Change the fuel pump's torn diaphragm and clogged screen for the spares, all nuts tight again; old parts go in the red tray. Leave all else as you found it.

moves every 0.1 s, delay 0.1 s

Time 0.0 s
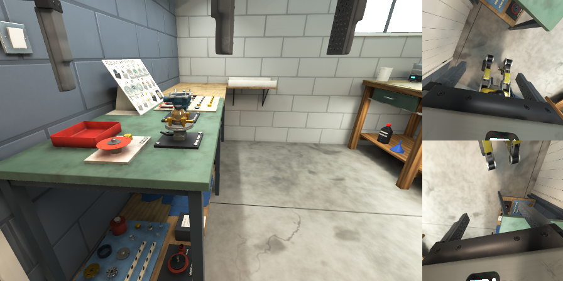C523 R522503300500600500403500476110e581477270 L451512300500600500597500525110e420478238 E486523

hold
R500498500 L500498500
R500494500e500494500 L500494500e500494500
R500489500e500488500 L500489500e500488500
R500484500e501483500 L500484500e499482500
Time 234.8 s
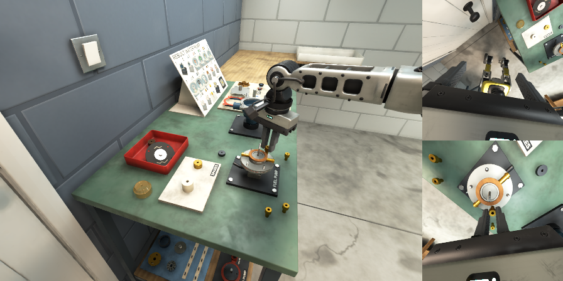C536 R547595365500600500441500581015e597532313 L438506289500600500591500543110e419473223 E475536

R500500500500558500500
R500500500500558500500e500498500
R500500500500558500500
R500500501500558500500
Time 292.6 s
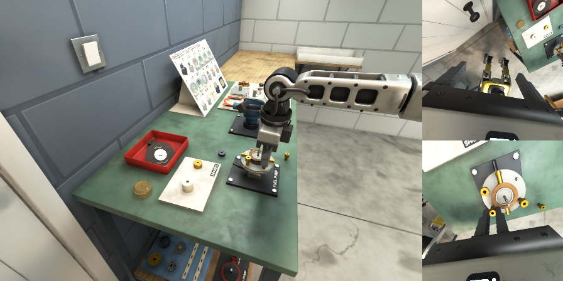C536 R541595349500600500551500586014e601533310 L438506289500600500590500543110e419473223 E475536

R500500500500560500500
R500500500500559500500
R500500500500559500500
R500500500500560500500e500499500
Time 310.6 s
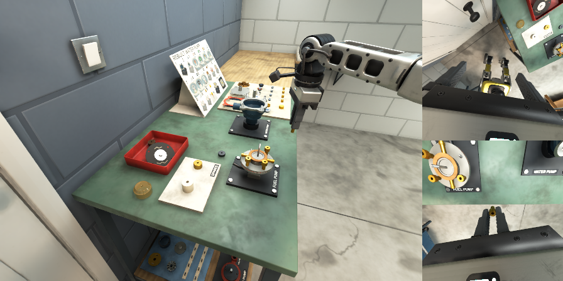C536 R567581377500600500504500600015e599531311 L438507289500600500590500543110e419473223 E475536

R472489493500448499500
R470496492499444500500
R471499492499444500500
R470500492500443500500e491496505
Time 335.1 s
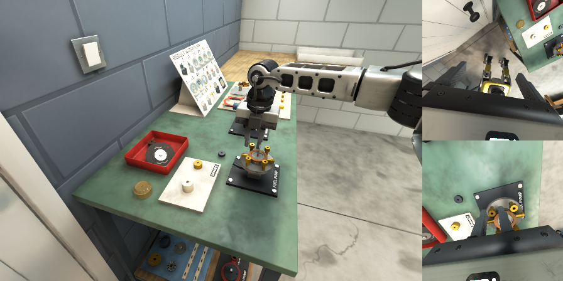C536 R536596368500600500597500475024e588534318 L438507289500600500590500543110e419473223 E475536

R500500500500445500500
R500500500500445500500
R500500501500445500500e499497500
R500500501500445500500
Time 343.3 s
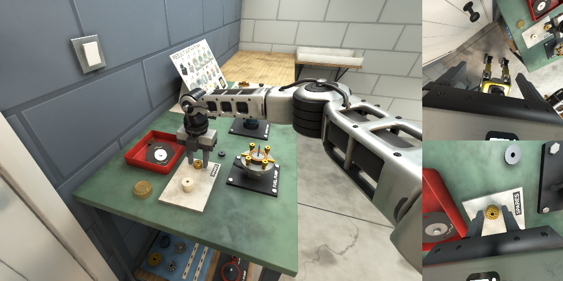C536 R494613366500600500595500467040e552543326 L438506289500600500590500543110e419473223 E475536

R500500500500500500485
hold
R500500500
hold
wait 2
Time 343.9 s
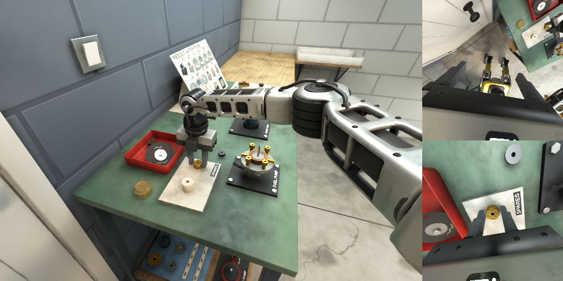C536 R494613366500600500595500467027e552543326 L438506289500600500591500543110e419473223 E475536

hold
hold
R500491500
R500480500
R500472500
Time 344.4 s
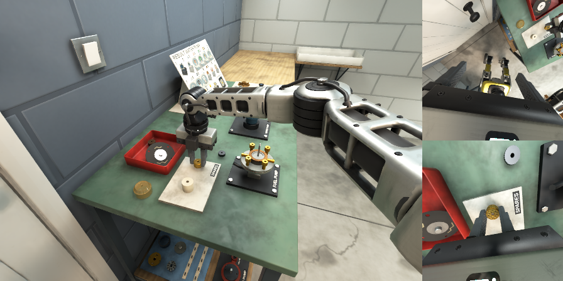C536 R494611366500600500595500467027e552542326 L438506289500600500590500543110e419473222 E475536

R501470500
R500469500
R499468500
R500468500
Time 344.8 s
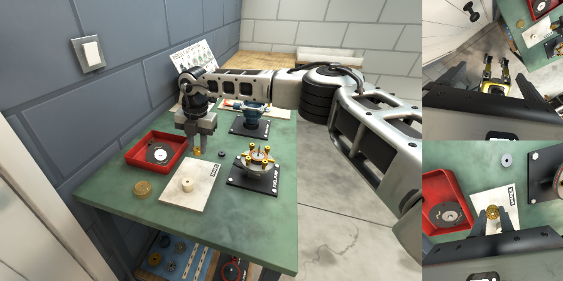C536 R494598366500600500595500467027e554536327 L438506289500600500590500543110e419473223 E475536

R503468499
R510468498
R519469497
R533479495
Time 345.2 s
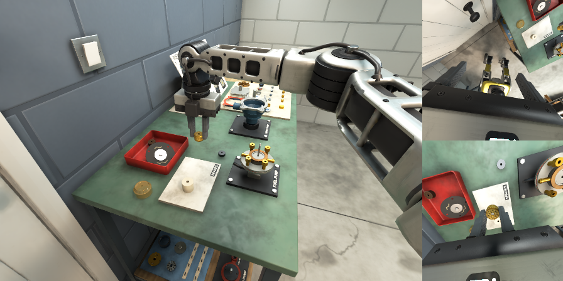C536 R497583366500600500595500467027e556530326 L438506289500600500590500543110e419473223 E475536

R545490492
R551497491
R552499491e548499486
R551500491e545498483
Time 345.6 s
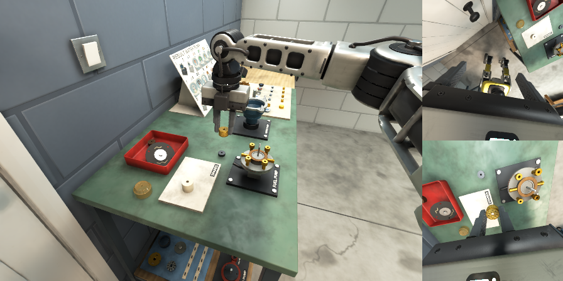C536 R516579363500600500595500467027e574528323 L438506289500600500591500543110e419473223 E475536

R548500491e542502481
R541502492
R532503495
R519506497
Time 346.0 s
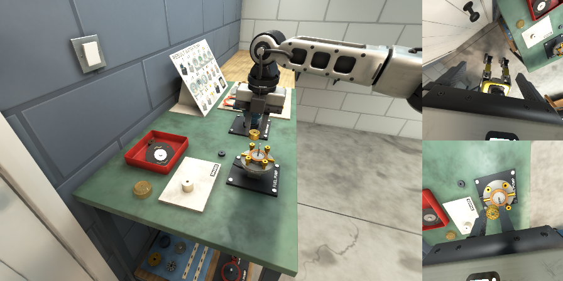C536 R535579359500600500595500467027e591528316 L438506289500600500590500543110e419473223 E475536

R507509499
R501507500
hold
hold
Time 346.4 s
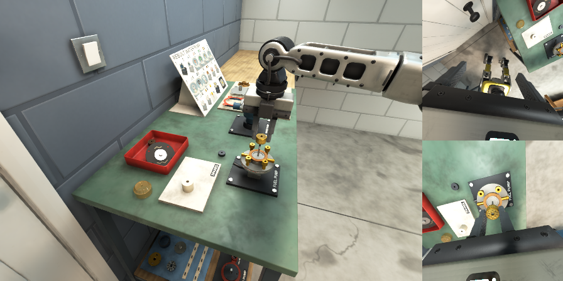C536 R539582359500600500595500468027e595530314 L438506289500600500590500543110e419473223 E475536

R500506500
R499511500
R500511500
R500508500
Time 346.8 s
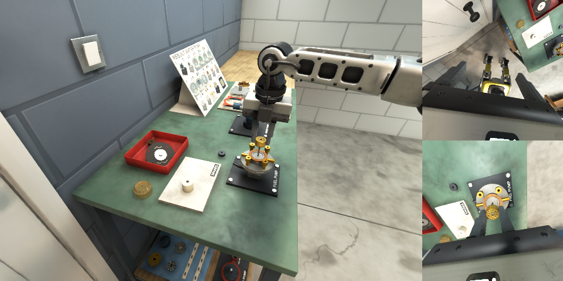C536 R539585359500600500595500467027e595530314 L438506289500600500590500543110e419473223 E475536

R500507500
R500507500
R500509500
R500511500
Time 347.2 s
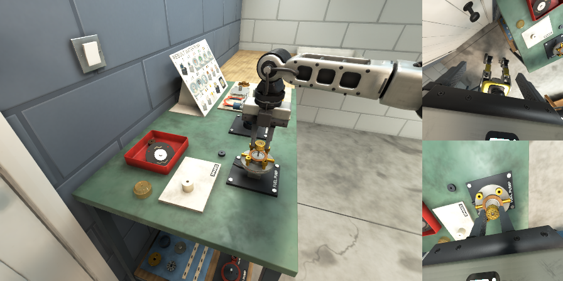C536 R539588359500600500595500467027e595532314 L438506289500600500590500543110e419473223 E475536

R500512500
R500512500
R500511500
R500509500
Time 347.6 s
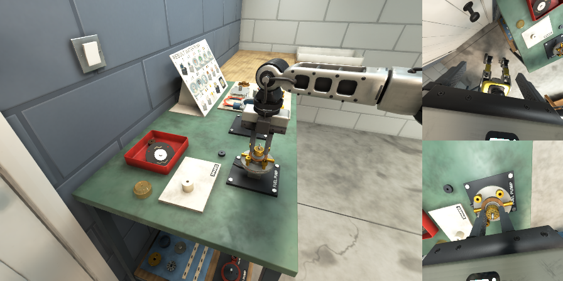C536 R539593359500600500595500467027e595533314 L438506289500600500590500543110e419473223 E475536

R500505500
hold
hold
R500501500500500500513
hold
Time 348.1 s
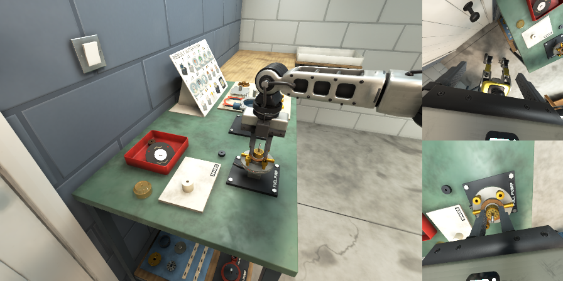C536 R539595359500600500595500467027e595534314 L438506289500600500590500543110e419473223 E475536

hold
hold
R500494500
R500485500
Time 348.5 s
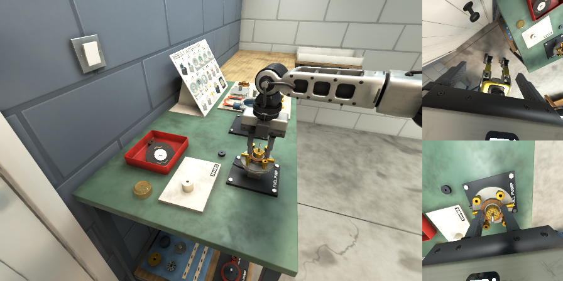C536 R539595359500600500595500467040e595534314 L438506289500600500590500543110e419473223 E475536

R499475500
R498469500
R487473498500500500503
R468484494e482490510
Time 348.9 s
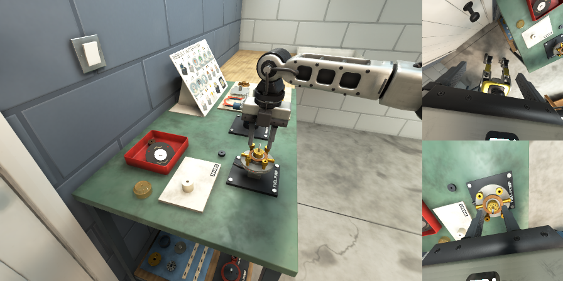C536 R538586359500600500595500467040e595531314 L438506289500600500590500543110e419473223 E475536

R454494491500500500503e470490516
R447498489
R446500489500500500504
R445500489
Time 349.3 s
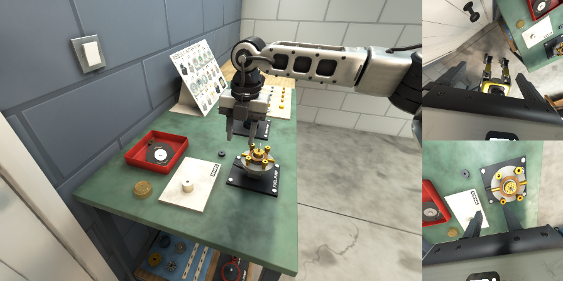C536 R521582355500600500595500467046e584528320 L438506289500600500590500543110e419473223 E475536

R445501489500500500503
R445500489
R445500489500500501504
R446500489
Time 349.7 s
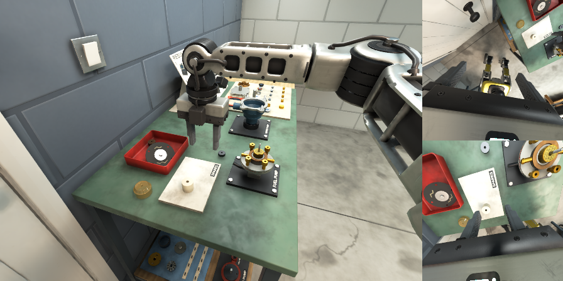C536 R500582351501600500595500467053e564527325 L438506289500600500590500543110e419473223 E475536

R446500489500500500503
R446500490
R447504490500500500503
R451511490
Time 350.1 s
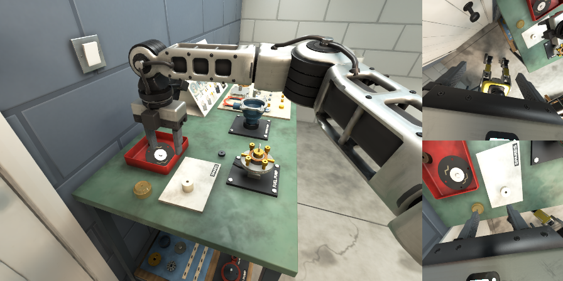C536 R473582345501600500595499467060e542527325 L438506289500600500590500543110e419473223 E475536

R461522492
R477534496
R490540499
R497538500
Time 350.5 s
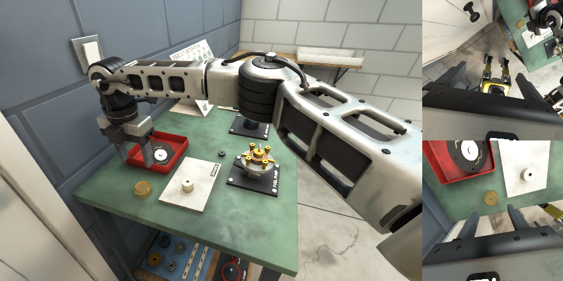C536 R457591342501600499594499467063e525533321 L438506289500600500590500543110e419473223 E475536

R499530500
R500521500
R501512500
R501505500
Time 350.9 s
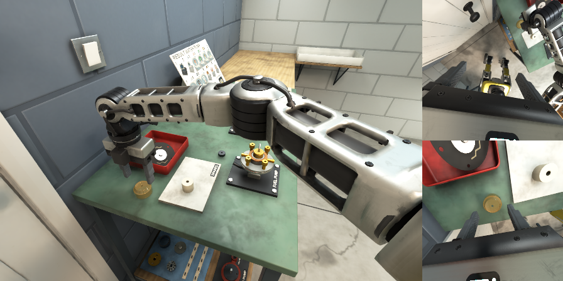C536 R456604342500600500595500467063e523539320 L438506289500600500591500543110e419473223 E475536

hold
hold
hold
R500505500
R500510500
